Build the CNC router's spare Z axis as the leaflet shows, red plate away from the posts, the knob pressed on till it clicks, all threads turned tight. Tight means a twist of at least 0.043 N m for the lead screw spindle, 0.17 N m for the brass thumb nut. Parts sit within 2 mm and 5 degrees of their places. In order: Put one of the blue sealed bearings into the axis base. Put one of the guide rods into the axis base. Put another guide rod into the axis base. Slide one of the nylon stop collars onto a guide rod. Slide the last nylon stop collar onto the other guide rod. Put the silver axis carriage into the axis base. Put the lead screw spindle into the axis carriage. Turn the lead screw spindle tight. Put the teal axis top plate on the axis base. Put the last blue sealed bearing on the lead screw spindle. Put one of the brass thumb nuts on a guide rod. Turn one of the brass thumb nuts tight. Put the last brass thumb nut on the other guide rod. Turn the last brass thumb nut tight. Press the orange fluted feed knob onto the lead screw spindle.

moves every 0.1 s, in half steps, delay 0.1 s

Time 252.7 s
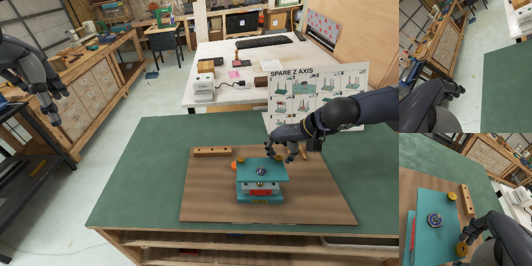C540 R550618350501600500417501556032t515523625i523570626m506570625r490541563l478539557e643543315 L430537326500600500543500410096t515512623i521394624m504394625r487393622l472396602e407527241

R499498502499440502500r500500502
R501498503499442502500
R499498502499440502500r500500501l501500501
R500500500500440500500r500499501
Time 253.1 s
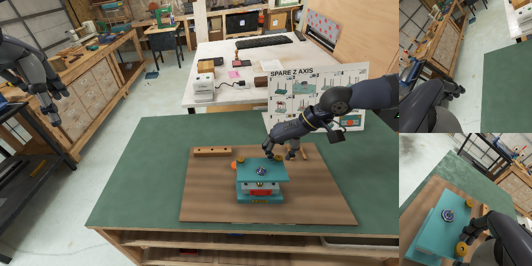C540 R551618351501600500401501515032t515523625i523570626m506570625r490541565l478539559e641540318 L430537326500600500543500410096t515512623i521394624m504394625r487393622l472396602e407527241

R498500499500434500500e473502524
R498500499500422500500r500499501
R497498501500412500500
R498500499498402499500
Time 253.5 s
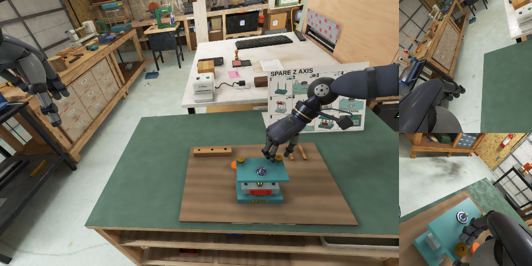C540 R550618351500600501408501460032t515523625i523570626m506570625r490540566l479539559e633543324 L429537326500600500543500410096t515512623i521394624m504394625r487393622l472396602e407528241

R498500499498396499500e421516545
R498502499500392500500
R500502500501392498500
R500504500501392498500e412504535
